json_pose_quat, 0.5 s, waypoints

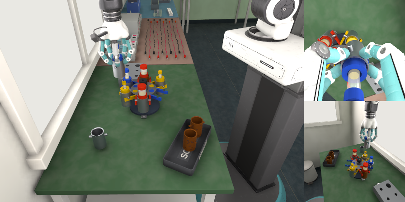R 593 -153 262, 0 -1 -100, -24 -97 1, 38, tips 0 -26 145, 26 -9 146, 16 23 146, -16 22 145, -26 -8 146. Base. Camera 730 601 615, -27 -76 -59, -94 35 -3
{"arm": {"position": [0.593, -0.153, 0.262], "rotation": [0.004, 0.992, -0.123, 0.002], "gripper": 0.038, "thumb": [0.000, -0.026, 0.145], "index": [0.026, -0.009, 0.146], "middle": [0.016, 0.023, 0.146], "ring": [-0.016, 0.022, 0.145], "little": [-0.026, -0.008, 0.146]}, "base": [0.000, 0.000, 0.000]}

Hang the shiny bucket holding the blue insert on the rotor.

{"arm": {"position": [0.489, -0.108, 0.291], "rotation": [0.002, 0.980, -0.197, 0.001], "gripper": 0.023, "thumb": [0.000, 0.001, 0.128], "index": [-0.013, 0.005, 0.117], "middle": [-0.007, -0.011, 0.117], "ring": [0.007, -0.010, 0.117], "little": [0.013, 0.003, 0.118]}, "base": [0.000, -0.001, 0.000]}
